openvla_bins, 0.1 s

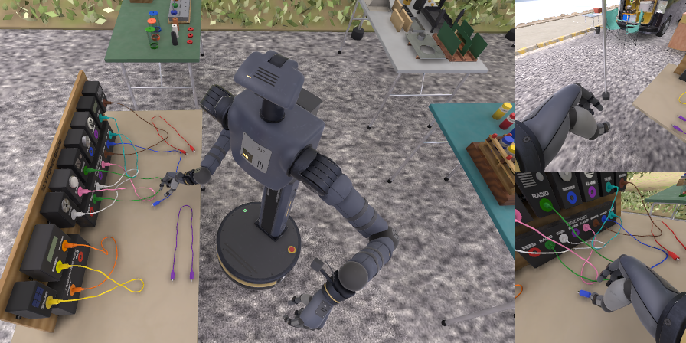R -419 87 1373, -61 73 32, -60 -68 42, 13, tips 15 27 124, 16 67 126, 6 43 74, -10 40 66, -22 39 60. L 93 399 877, -54 30 78, 36 -76 54, 14, tips 15 -26 125, 15 -67 125, 7 -43 74, -10 -40 66, -21 -39 60. Base. Camera 2057, 6 -56 -82

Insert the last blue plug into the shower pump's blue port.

126 131 131 129 128 128 34 128 128 128 128 128 128 128 128 128 128 128 128 128 128 128 128 128 128 128 128 128 36 128 128 128 128 128 128 128 128 128 128 128 128 128 128 128 128 128 128
